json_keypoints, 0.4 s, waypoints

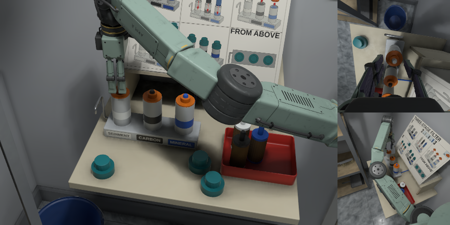R 832 59 180, 0 0 -100, 34 -94 0, 53. Base. Camera 398 799 791, 28 -71 -65, -93 -38 1
{"arm": {"points": [832.4, 59.8, 299.6, 819.9, 93.8, 179.5, 844.6, 25.1, 179.7]}, "base": [0.0, 0.0, 0.000]}

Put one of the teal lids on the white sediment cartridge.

{"arm": {"points": [826.7, 96.1, 301.7, 796.7, 118.1, 181.6, 857.1, 73.6, 181.8]}, "base": [-0.2, 0.0, 0.000]}
